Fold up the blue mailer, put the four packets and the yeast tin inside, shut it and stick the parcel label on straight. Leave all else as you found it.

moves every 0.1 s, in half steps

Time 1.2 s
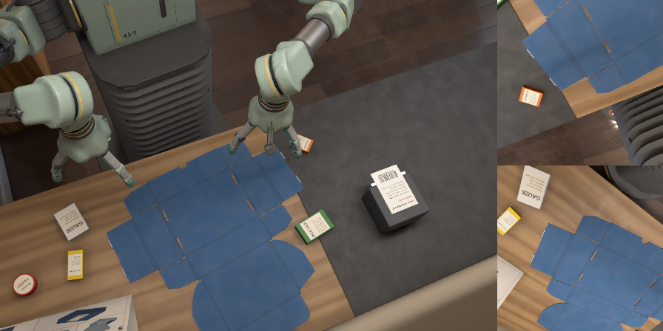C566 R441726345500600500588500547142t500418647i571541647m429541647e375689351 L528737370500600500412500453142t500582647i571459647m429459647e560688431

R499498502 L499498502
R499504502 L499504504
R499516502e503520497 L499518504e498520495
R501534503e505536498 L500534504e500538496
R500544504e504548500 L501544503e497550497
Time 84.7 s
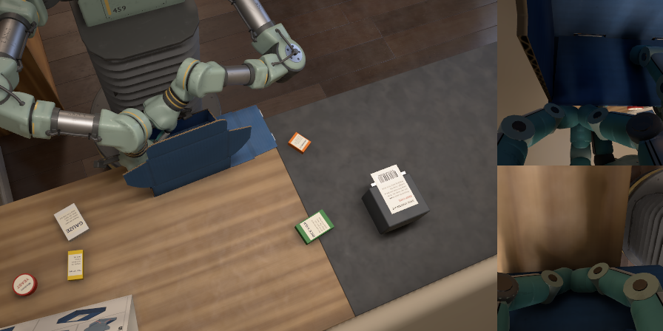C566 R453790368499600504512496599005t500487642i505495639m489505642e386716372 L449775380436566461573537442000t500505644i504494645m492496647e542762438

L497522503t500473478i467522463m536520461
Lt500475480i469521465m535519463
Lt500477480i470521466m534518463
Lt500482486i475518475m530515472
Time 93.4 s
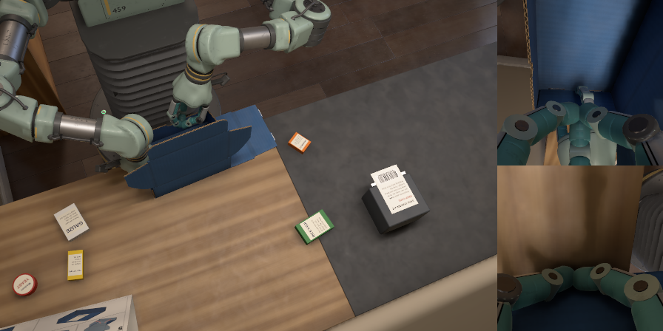C566 R454793366498600505512495599007t500487645i506498642m488507645e387718372 L477759387470591470588514454000t500507647i506496647m493496647e551726440

R501504488i494500498 L398496478472514565500
R500504492 L395520473475512560500
R500504494m503496499 L401546469481508545500
Ri494501498 L412564465488506530500
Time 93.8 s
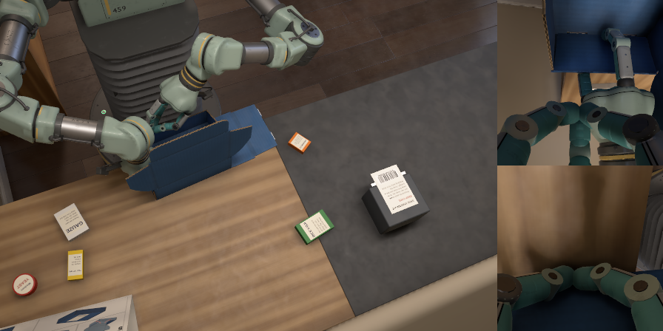C566 R454793365498600505512495599007t500487645i506498642m488507645e387718372 L461759383442573463577533445000t500507647i506496647m493496647e549745439

Rt500502499m502496500 L428572468
Ri495501498 L441570471m506503497
Ri495502499 L462550481t500495498i494503497
Rm501496500
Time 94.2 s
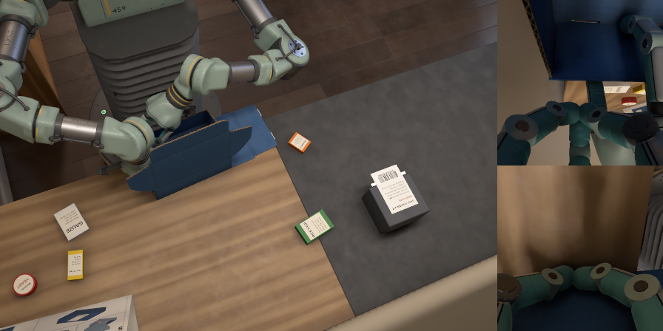C566 R454793365498600505512495599007t500487645i507498642m488508645e388718372 L451770378437568462574537443000t500506647i506496647m493496647e542756436

Rt500501499i496502499 L492510498499500502500
hold
Rm501497500 L499500502
Rm501496499
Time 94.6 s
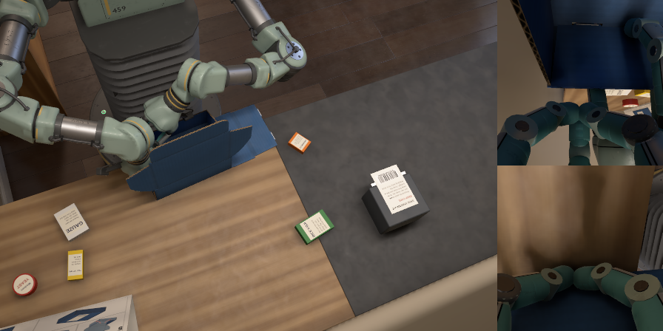C566 R454793365498600505512495599008t500486645i507498642m488508645e388718372 L450771377436567462574537443000t500506647i506495647m493496647e542758436

Rt500503498i493500497m503494498 L500500500
Rt500504498 L500510500i495503497
Ri492499496m505493498 L499520502
Rt500505498i490498495m506492497 L499526502t500496498
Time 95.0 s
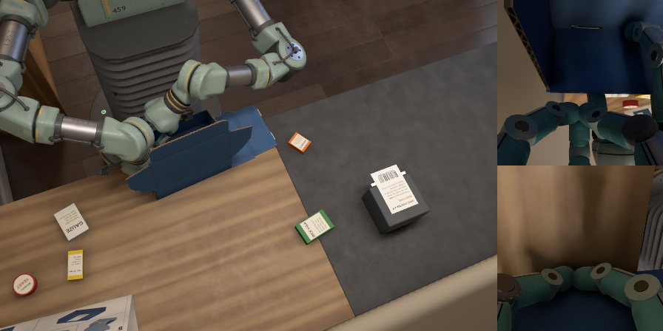C566 R454793365498600505512495599007t500487644i507498642m488508645e388718372 L450773377436567462573537443000t500506647i506495647m493495647e542759437

L499526502
L499524502m505503497
L500524500t500496497
Ri491499496m505493498 L500528500t500485491i481512486m519512486
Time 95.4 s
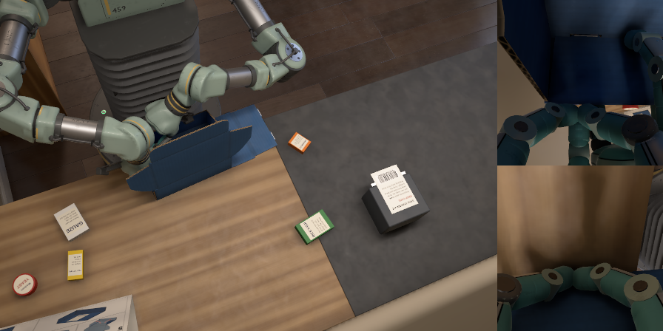C566 R454793365498600505512495599007t500487644i506498642m488507645e388718372 L451775377436566461573537443000t500505646i506494647m493495648e542761438

Rt500504498i492500496m504494498 L499532502t500475482i469520471m532519470
Lt500470476i464524460m538523459
Rt500503499i493500497m503494499 Lm538523460
Ri493501497m502495499 Lt500473478i465526461m538524460
Lt500473479
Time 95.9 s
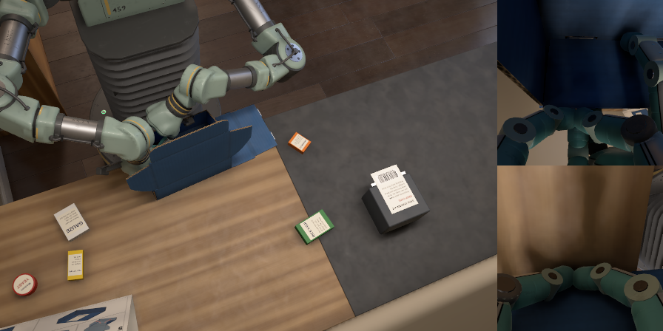C566 R454793365498600505512496599008t500486645i507498642m488508645e388718372 L451776376436565460573537443000t500501644i503492646m494494647e542762438

Rt500502499i494501498
Ri495502498m502496499
Rt500501500i496503500m501496500
Rt500500499i498504500m500497500
Rt500499500i498504501
Ri499504501m499498500
Rm499498501
Rt500499501i500506502m501499500
hold
Rm500499500 L496526507505500497500
Ri500505501
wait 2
